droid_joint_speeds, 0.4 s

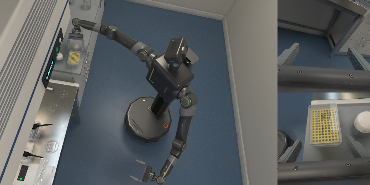R joints 18 79 36 116 -97 86, 429 -693 984, 47 55 -69, 76 -65 0, 101. L joints 25 34 43 -70 80 -85, 590 339 776, 42 -87 -26, -82 -49 30, 110. Torso joints 678. Camera 964 391 2479, -41 -27 -87, -76 63 17

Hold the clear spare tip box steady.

[0.05, -0.20, -0.18, -0.17, 0.07, -0.20, 0.08, 0.00, 0.00, 0.00, 0.00, 0.00, 0.00, 0.00, 0.000]
